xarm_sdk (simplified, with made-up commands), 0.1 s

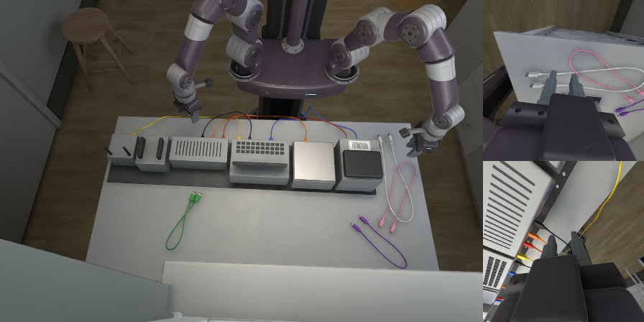R 283 -372 117, 1 0 -100, -72 -70 0, 30. L 377 420 81, 0 -2 -100, 100 -9 0, 27. Base. Camera 914 -141 1139, -41 -4 -91, -5 100 -2
right.set_servo_cartesian([283.3, -371.8, 117.2, -179.7, -0.4, -45.9])
right.set_gripper_position(275)
left.set_servo_cartesian([376.9, 420.1, 81.5, 179.9, 1.0, 84.9])
left.set_gripper_position(248)
base.move(0.0, 0.0, 0.0)

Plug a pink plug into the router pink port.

right.set_servo_cartesian([283.2, -371.6, 117.4, -179.7, -0.4, -45.9])
left.set_servo_cartesian([389.4, 432.5, 77.1, 180.0, 0.1, 87.3])
